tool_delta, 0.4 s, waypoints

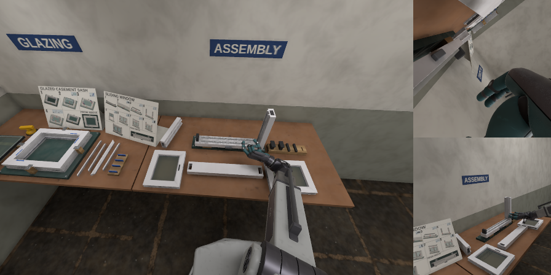R 246 717 607, -24 -24 94, -97 -1 -25, 55, tips 15 13 122, 24 83 123, 6 83 123, -9 32 78, -18 32 70. Base. Head 5 48. Camera 873, 0 74 67, 100 0 0

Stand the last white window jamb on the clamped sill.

R508608545479544513501t500500500i500500500m500500500r500500500l500500500 B500500500
